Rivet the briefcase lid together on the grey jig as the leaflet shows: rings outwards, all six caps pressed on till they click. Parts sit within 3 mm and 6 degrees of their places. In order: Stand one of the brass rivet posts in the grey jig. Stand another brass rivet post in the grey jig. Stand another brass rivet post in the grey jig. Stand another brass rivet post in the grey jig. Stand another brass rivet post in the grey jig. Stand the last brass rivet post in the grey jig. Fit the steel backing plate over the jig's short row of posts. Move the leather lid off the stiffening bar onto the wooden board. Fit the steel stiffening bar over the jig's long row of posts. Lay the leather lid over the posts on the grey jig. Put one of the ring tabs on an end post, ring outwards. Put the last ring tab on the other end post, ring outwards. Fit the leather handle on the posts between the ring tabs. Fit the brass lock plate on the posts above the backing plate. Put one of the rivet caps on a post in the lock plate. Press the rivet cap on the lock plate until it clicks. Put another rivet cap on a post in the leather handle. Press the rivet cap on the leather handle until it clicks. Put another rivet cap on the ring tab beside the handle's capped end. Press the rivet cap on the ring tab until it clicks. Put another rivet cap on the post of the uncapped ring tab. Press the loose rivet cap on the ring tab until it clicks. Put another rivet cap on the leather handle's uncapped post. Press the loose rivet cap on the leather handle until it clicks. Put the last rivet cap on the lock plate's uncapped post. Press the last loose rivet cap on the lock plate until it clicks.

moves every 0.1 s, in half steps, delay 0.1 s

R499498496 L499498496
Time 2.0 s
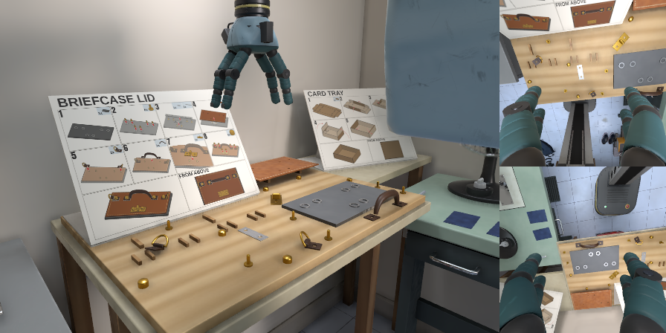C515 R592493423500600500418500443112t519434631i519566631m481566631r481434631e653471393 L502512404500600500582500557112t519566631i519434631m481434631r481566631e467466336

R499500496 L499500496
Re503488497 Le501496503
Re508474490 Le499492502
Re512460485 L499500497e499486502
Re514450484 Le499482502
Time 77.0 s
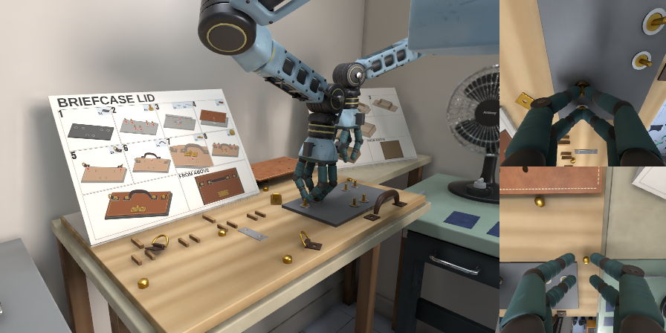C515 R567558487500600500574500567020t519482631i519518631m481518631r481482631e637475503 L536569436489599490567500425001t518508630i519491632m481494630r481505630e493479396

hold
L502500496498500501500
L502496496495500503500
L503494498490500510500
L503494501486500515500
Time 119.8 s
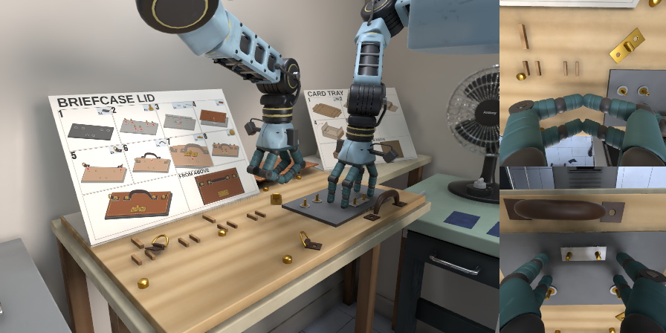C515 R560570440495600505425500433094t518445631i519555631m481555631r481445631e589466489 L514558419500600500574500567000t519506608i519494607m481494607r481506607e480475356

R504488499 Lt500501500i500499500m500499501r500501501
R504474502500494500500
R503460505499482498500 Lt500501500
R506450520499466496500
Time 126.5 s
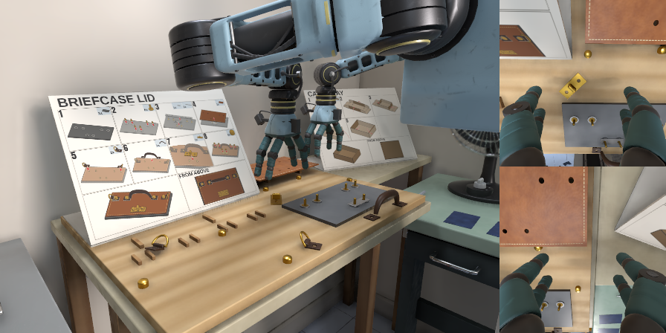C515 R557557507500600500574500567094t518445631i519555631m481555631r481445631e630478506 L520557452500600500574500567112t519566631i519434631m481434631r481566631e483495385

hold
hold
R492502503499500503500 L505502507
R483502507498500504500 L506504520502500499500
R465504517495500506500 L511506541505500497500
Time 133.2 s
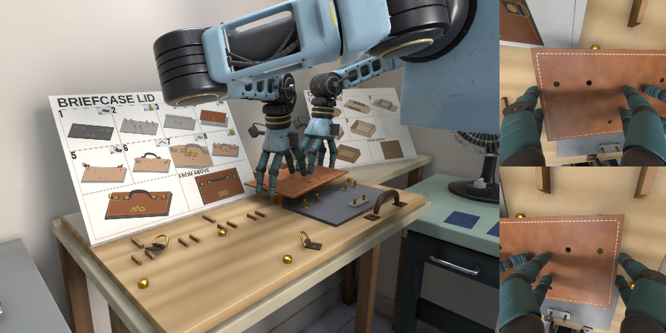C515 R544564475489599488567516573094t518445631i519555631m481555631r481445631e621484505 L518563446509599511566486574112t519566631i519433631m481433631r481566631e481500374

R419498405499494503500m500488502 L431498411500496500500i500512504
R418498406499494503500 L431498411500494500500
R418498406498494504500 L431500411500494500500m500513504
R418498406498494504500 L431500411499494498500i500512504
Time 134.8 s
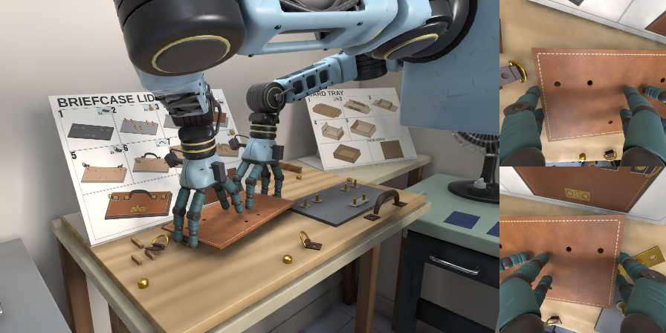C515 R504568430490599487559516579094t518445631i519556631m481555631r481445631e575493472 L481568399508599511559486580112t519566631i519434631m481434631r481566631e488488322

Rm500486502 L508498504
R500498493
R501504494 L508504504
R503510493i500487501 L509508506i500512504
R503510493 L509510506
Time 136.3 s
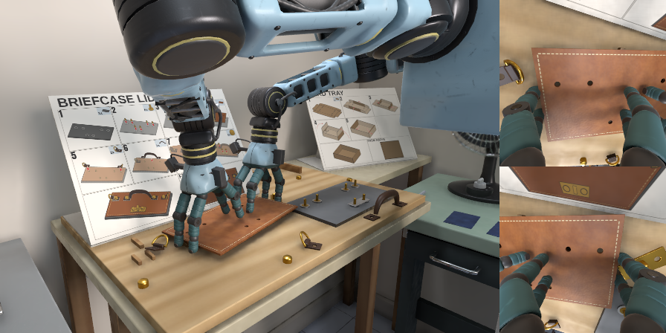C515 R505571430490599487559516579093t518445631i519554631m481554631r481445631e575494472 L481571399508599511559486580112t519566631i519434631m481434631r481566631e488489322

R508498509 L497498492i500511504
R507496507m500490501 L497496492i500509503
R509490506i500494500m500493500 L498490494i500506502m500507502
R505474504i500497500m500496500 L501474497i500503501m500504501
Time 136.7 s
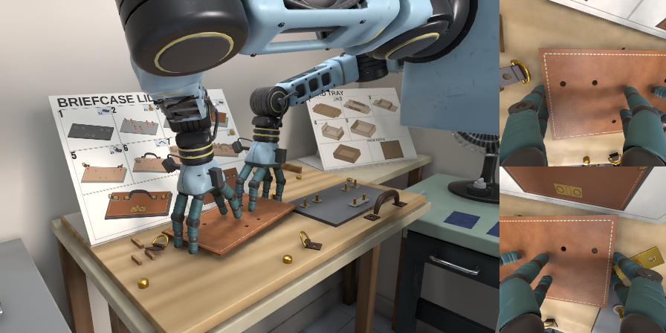C515 R506570432490599487559517579087t518445631i519548632m481547632r481445631e576494474 L480570397508599512559486579109t519566631i519441634m481441634r481566631e488488321

R506454501i500499500m500499500 L502454499i500501500m500501499
R504438499i500502500m500501500 L502438499i500499500m500499499
R503432501i500504500m500503500 L504432499i500497499m500498498
R503450501i500506499m500506499 L504450499i500494498m500495498
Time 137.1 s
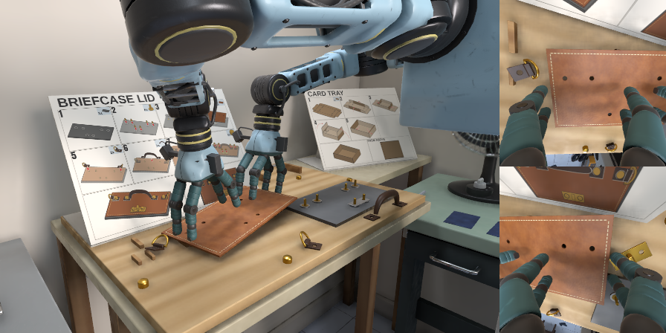C515 R506561432489599487559517579087t518445631i519548632m481547632r481445631e577489476 L480561397508599512559485579109t519566631i519441634m481441633r481566631e490486318

Ri500507499m500507499 Li500493497m500493498
Rm500506499
Rm500504499 Lm500496499
hold
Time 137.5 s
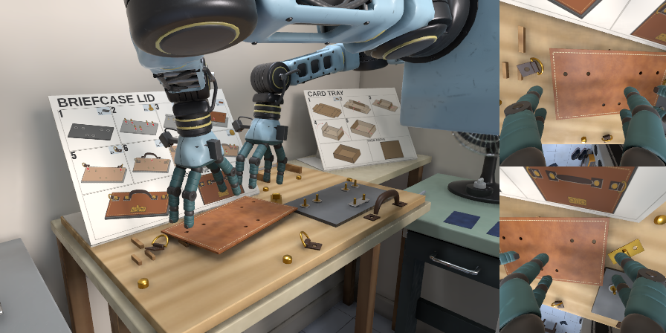C515 R506558432490599487559517579093t518445631i519554631m481553631r481445631e577487477 L480558397509599512559485579112t519566631i519435631m481435632r481566631e490485318

hold
Rm500501500
L503498501
R504498502 L504498502
hold
R506498501
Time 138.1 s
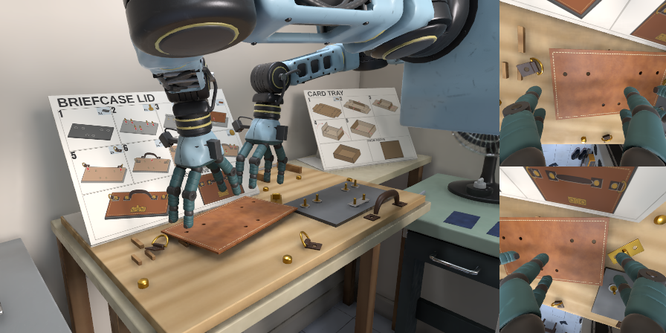C515 R506558432490599487559517579093t518445631i519554631m481555631r481445631e577487477 L480558397509599512559485579112t519566631i519434631m481435631r481566631e490485318

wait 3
Ri500501500
Rt500497500i500504500m500503500r500497500
Rt500493500i500508500m500507500r500493500
Rt500491500i500510500m500510500r500490500
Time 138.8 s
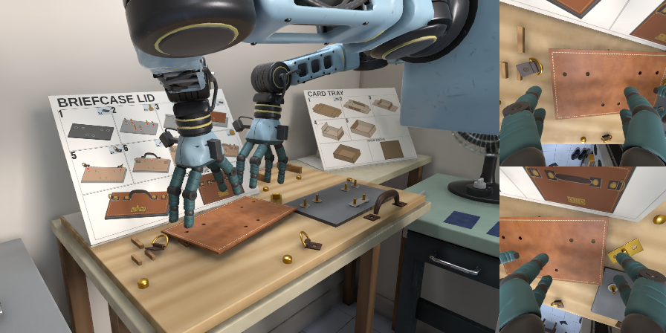C515 R506558432490599487559517579097t518443631i519556631m481557631r481444631e577487477 L480558397509599512559485579112t519566631i519434631m481435631r481566631e490485318

Rt500492500i500508500m500508500r500492500
Rr500495500
hold
hold
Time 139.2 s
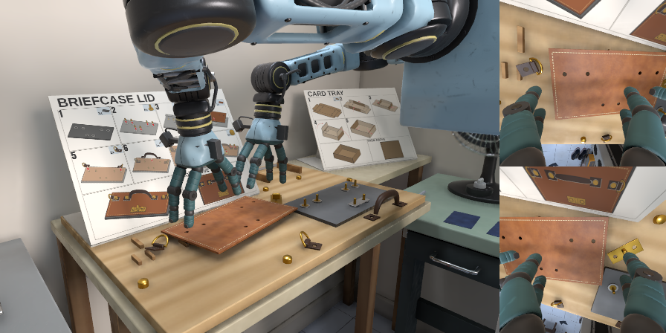C515 R506558432490599487559517579112t518434631i519566631m481566631r481434631e577487477 L480558397509599512559485579112t519566631i519434631m481435631r481566631e490485318

hold
R507500510502502503500t500512500i500488500m500488500r500512500
R516500523506504505500
R529498546511506509500t500511500m500488500r500511500
R541498566515506511500t500511499i500491499m500489499r500510499
R556498595516508513500t500512498i500490500m500489499r500511500e559468564
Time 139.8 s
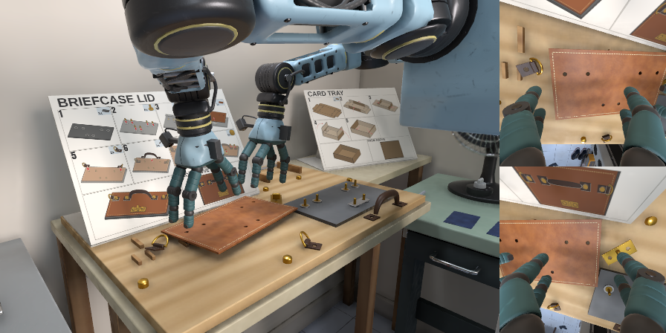C515 R508558436487599490560516578093t518445631i519555632m481555631r481445631e579486480 L480558397509599512559485579112t519566631i519434631m481435631r481566631e490485318

R570500615516508513500t500512493i500489497m500489494r500511496e581464575
R577500629516508513500t500515485i500489491m500487487r500512489
R576500635516506513500t500515484i500487486m500483483r500515484
R561500638516506513500t500512486i500485483m500486485r500515484
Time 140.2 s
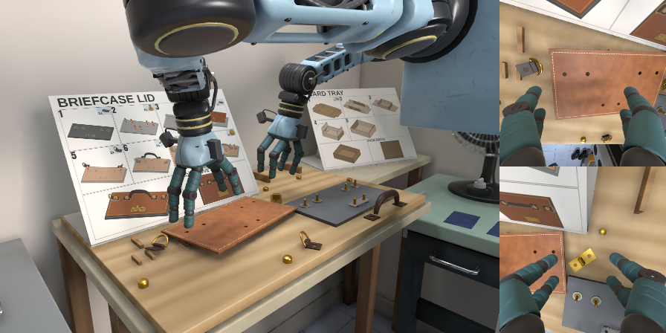C515 R520558457477597501562514577061t518464621i519541627m481539624r481460626e597479496 L480558397509599512559485579112t519566631i519434631m481435631r481566631e490485318

R538502639516508513500t500509491i500487486m500489489r500512487
R491504635517508515500t500508495i500490490m500492493r500509491
R447506627516508516500t500510498i500491494m500492496r500508495
R415508620516508516500t500511500i500491497m500491498r500509498
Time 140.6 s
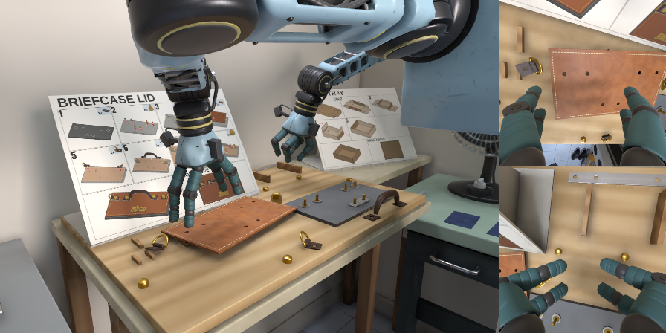C515 R525558478470595510564512576036t518475610i519527612m481526611r481473612e607479501 L480558397509599512559485579112t519566631i519434631m481435631r481566631e490485318

R402508614516508516500t500505500i500491499r500510499e451526478
R399508614517508517500t500504499i500494499m500494499r500506499e439526472
R398508610518506519500i500494500m500495500r500505500
R400510591518506519500t500502499i500498499m500498499r500501499
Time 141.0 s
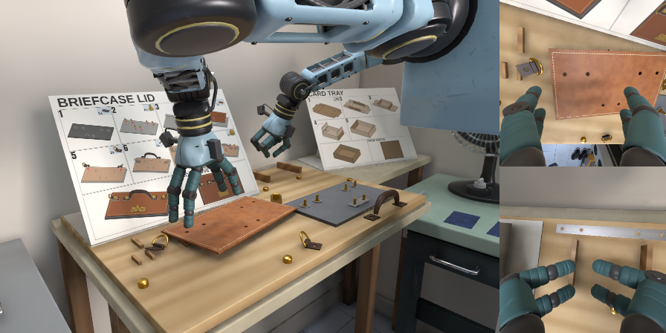C515 R509560499463591520567512574018t519484609i519518609m481518609r481483609e601483498 L480558397509599512559485579112t519566631i519434631m481435631r481566631e490485318

R405514563518506519500t500504498i500495497m500495497r500505497
R421518523514506517500t500501500i500498499m500498499r500502499
R441518492512506514500t500503498i500495497m500495497r500505497
R466522482t500498502i500500502m500501502r500499502
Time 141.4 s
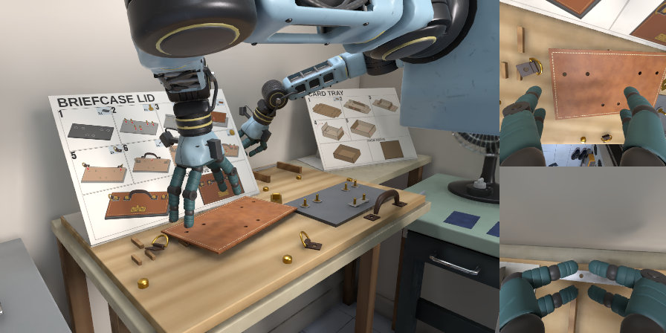C515 R491563512455584530568511572010t518488608i519514608m481513607r481487607e587491488 L480558397509599512559485579112t519566631i519434631m481435631r481566631e490485318

R485526486505502507500
R497528492t500498502i500502502r500498502
R502526496m500501501
R502520499
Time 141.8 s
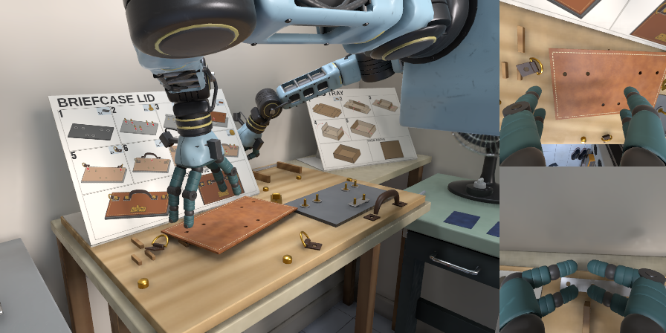C515 R488567510453582532569511572011t518486609i519513609m481514609r481486609e585494485 L480558397509599512559485579112t519566631i519434631m481435631r481566631e490485318

R502516499
hold
hold
hold
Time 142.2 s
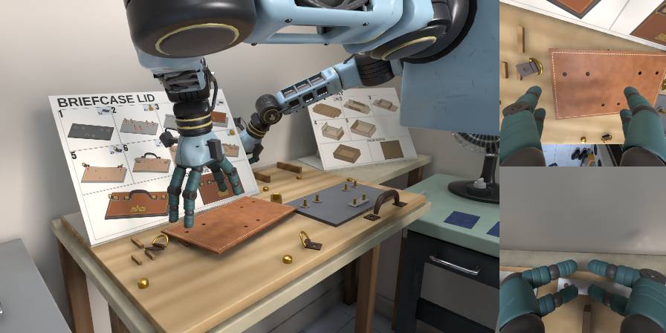C515 R487570510452582532569512572012t518486609i519514609m481514609r481486609e584496484 L480558397509599512559485579112t519566631i519434631m481435631r481566631e490485318

R504500499
R506504498
R506508498
R506510498
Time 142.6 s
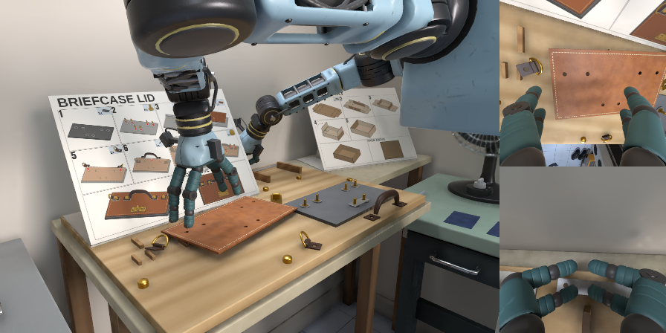C515 R488571510452582532569512572012t518486609i519514609m481514609r481486609e584496484 L480558397509599512559485579112t519566631i519434631m481435631r481566631e490485318

R506512498
R506512498
R504512499
R504510499
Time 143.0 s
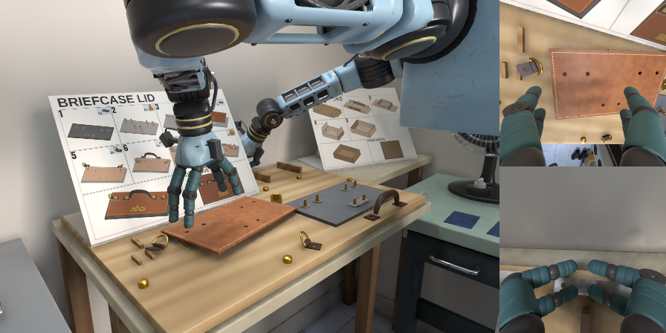C515 R488574510452582532569512572012t518486609i519514609m481514609r481486609e584498484 L480558397509599512559485579112t519566631i519434631m481435631r481566631e490485318

R502506499
R502504499
R503504498
R504506499
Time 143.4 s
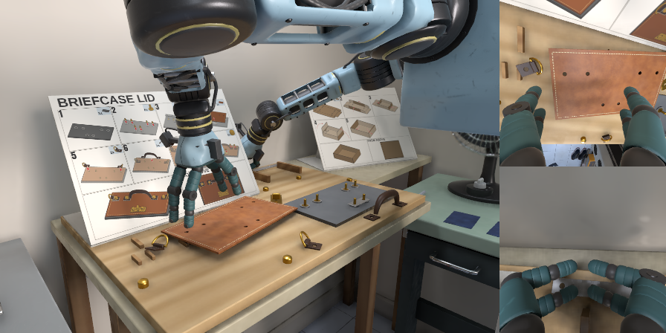C515 R488575510452582533569512572012t518486609i519514609m481514609r481486609e584498483 L480558397509599512559485579112t519566631i519434631m481435631r481566631e490485318

R504506499
R503498498m500501501
hold
hold
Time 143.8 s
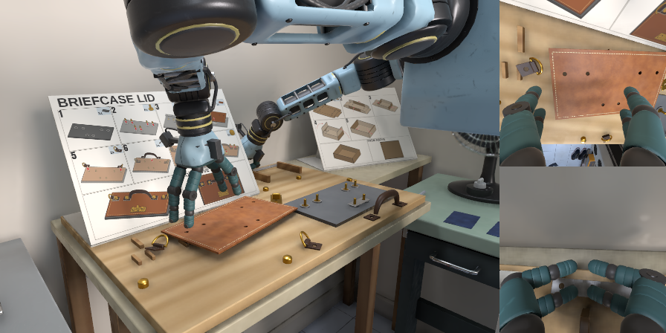C515 R488575509453582532569512572012t518486609i519514609m481513608r481486609e584499483 L480558397509599512559485579112t519566631i519434631m481435631r481566631e490486318

R503498501
Rm500502502
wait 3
R507500503
R509502506500500500500
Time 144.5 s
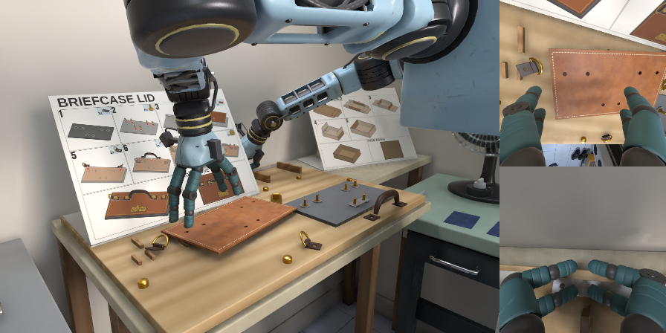C515 R488575509452582532569512572012t518486609i519514609m481514609r481486609e584498483 L480558397509599512559485579112t519566631i519434631m481435631r481566631e490485318

R514502510499500498500
R517502515499502498500
R523500518496504498500m500503502
R528500522496506498500
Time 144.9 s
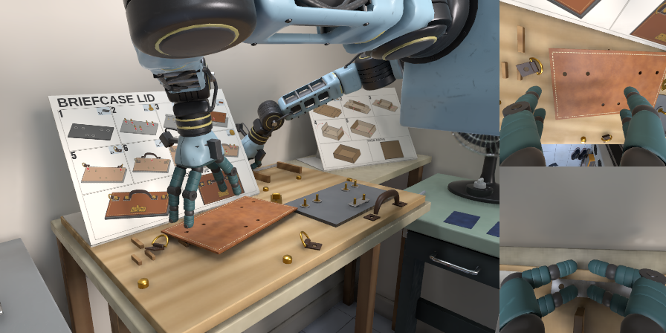C515 R490575511453582532569511571012t518486609i519514609m481513608r481486609e585498484 L480558397509599512559485579112t519566631i519434631m481435631r481566631e490485318

R530502526496508498500
R533502526496508498500
R533502526495508496500m500504503
R533502526495506496500
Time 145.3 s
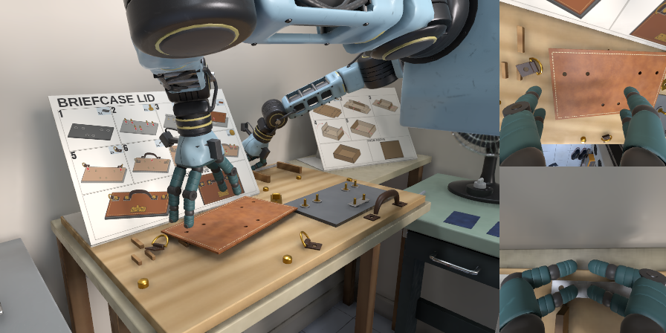C515 R495575516456584532573512567012t518486609i519514609m481513608r481486609e588497488 L480558397509599512559485579112t519566631i519434631m481435631r481566631e490485318

R529502524498506497500
R526502521498506497500
R523502516
R520502511497504499500m500505503
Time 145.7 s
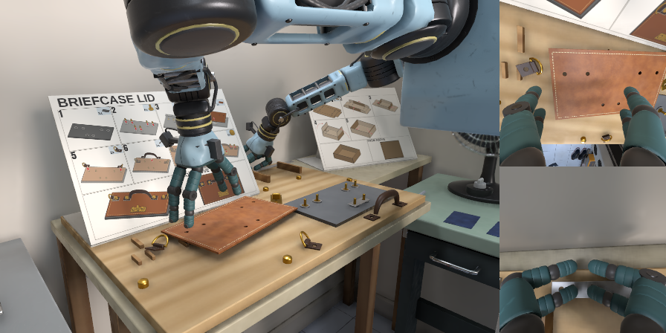C515 R499575519459585532575512565012t518486609i519514609m481513609r481486609e590497489 L480558397509599512559485579112t519566631i519434631m481435631r481566631e490485318

hold
hold
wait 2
R504502499
R508502497501502497500
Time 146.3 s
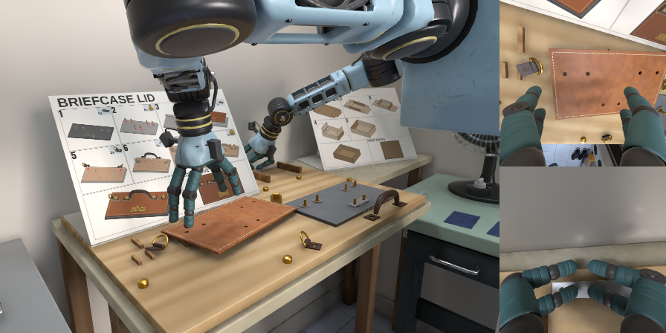C515 R500575520460586532576512564012t518486609i519514609m481514609r481486609e592497491 L480558397509599512559485579112t519566631i519434631m481435631r481566631e490485318

R513504494499508496500m500505503
R518502490498514497500
R521504485495520496500
R524504481492524496500m500504503
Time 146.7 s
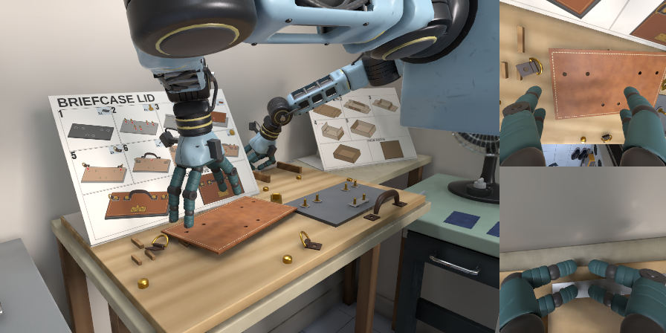C515 R502575519462587533579511560012t518486609i519514609m481515609r481486609e592496491 L480558397509599512559485579112t519566631i519434631m481435631r481566631e490485318

R527504479489528495500
R527502476488532494500
R529502475487534495500m500503503
R528504473487532495500m500502503
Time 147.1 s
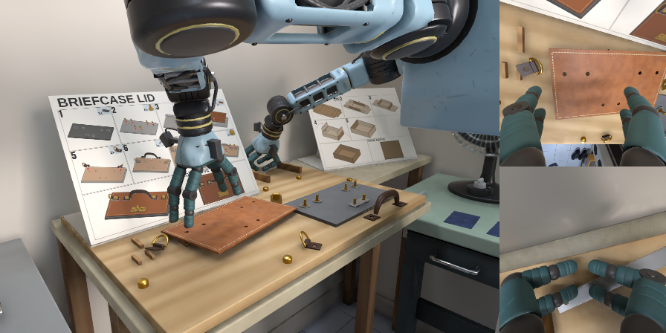C515 R506575516471590533589512544012t518486609i519514609m481516609r481486609e592494491 L480558397509599512559485579112t519566631i519434631m481435631r481566631e490485318

R527504472488530496500
R524504471488530496500
R522502472488528496500m500502502
R521502474489524498500m500502502
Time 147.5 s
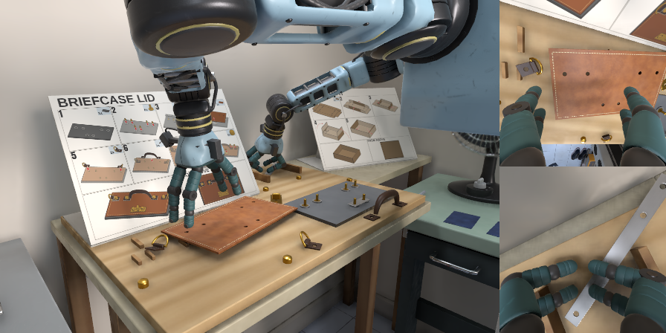C515 R510576511480593531596512526012t518486609i519514609m481515610r481486609e592494491 L480558397509599512559485579112t519566631i519434631m481435631r481566631e490485318

R518502477492520498500
R515502483494514499500m500501501
R511502488497508499500
hold
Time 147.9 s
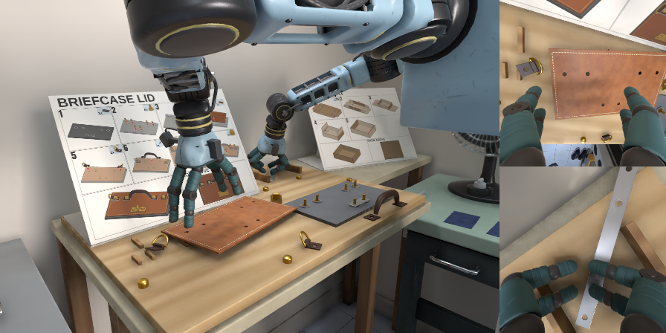C515 R513576508484594528598512516012t518486609i519514609m481515610r481486609e592494492 L480558397509599512559485579112t519566631i519434631m481435631r481566631e490485318

hold
Rm500501501
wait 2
R501494497t500493500i500507500m500509500r500493500
R503490498498500501500m500511500
R505488497494504499500m500511500
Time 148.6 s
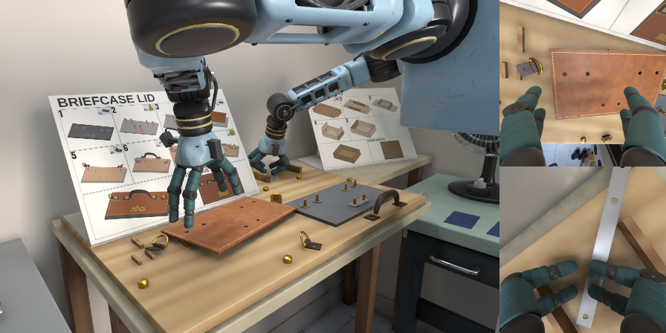C515 R513576507484595528598512514018t518483610i519517609m481517610r481483609e593493492 L480558397509599512559485579112t519566631i519434631m481435631r481566631e490485318

R509492496488508496500m500504500
R514496495480516492500m500499499
R515498494473520489500m500497499
R517498493469522487500
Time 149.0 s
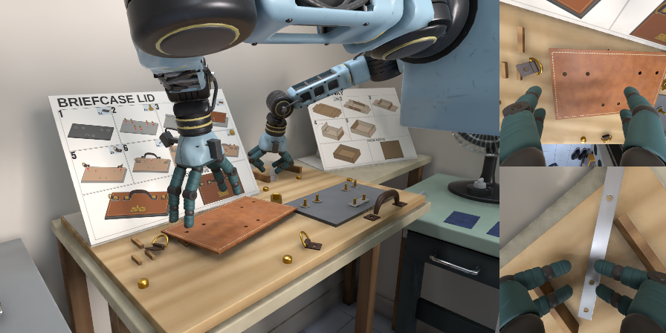C515 R514575506487597523599511509025t518479609i519521609m481524610r481479609e593493492 L480558397509599512559485579112t519566631i519434631m481435631r481566631e490485318

R518498490468522486500
R516498491472520488500m500499500
R513498494479514490500
R509498496487508495500
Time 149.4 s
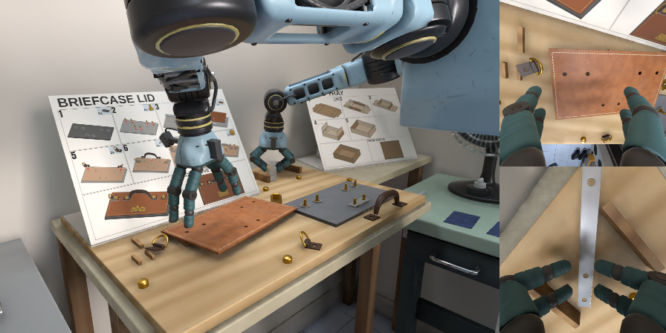C515 R517575505498600504600503494026t518479609i519521609m481522609r481479609e590496490 L480558397509599512559485579112t519566631i519434631m481435631r481566631e490485318

hold
hold
hold
R502508499
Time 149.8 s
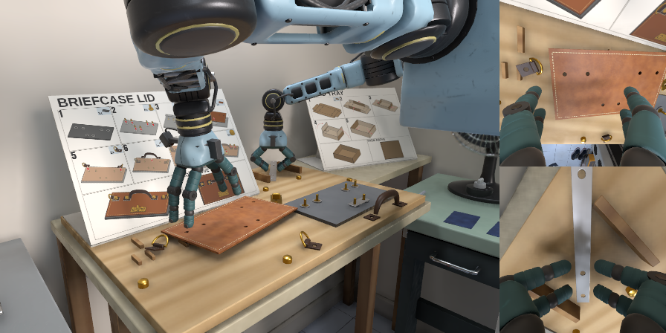C515 R518575504500600500600500491026t518479609i519521609m481521609r481479609e590497489 L480558397509599512559485579112t519566631i519434631m481435631r481566631e490485318

R503516498
R503520498
R504516499
R503512501
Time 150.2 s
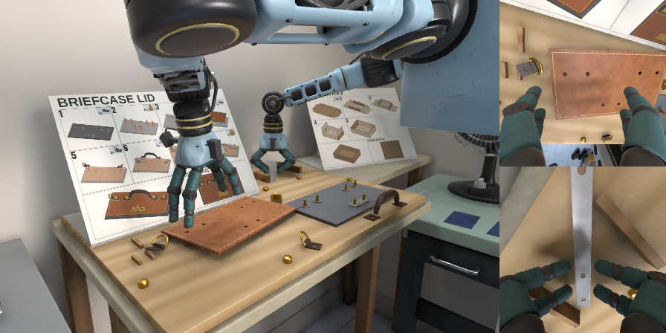C515 R518577504500600500600500491026t518479609i519521609m481521609r481479609e589498488 L480558397509599512559485579112t519566631i519434631m481435631r481566631e490485318

R503510501
hold
R504502499500500500500
hold
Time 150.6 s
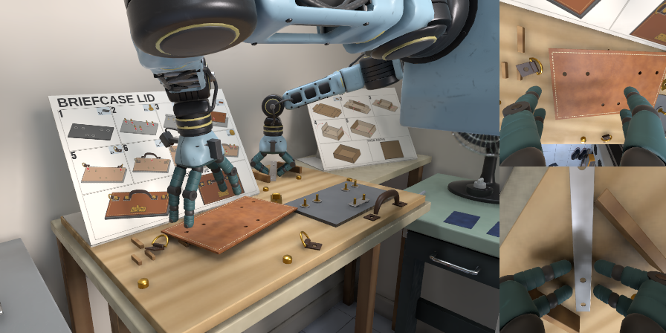C515 R518579504500600500600500491025t518479609i519521609m481521609r481479609e589499488 L480558397509599512559485579112t519566631i519434631m481435631r481566631e490485318

hold
Rt500505500i500495500m500495500r500505500
R502504499
Rt500505500r500505500
Rt500505500i500495500m500495500r500505500
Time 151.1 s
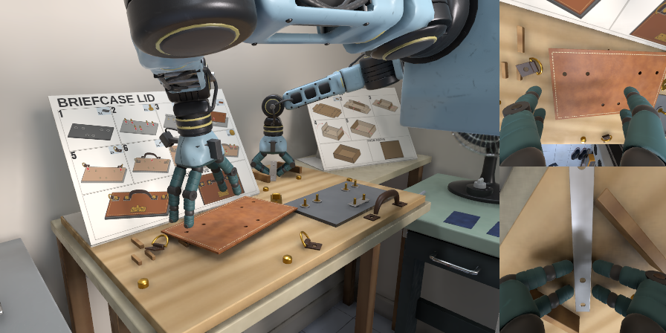C515 R517579504500600500600500491017t518483609i519517609m481517609r481483609e589499487 L480558397509599512559485579112t519566631i519434631m481435631r481566631e490485318

R504502499t500505501i500496501m500496501r500504501
Ri500496501m500496501r500504501
Rt500505500i500496500m500496500r500505500
Rt500501500i500499500m500499500r500501500
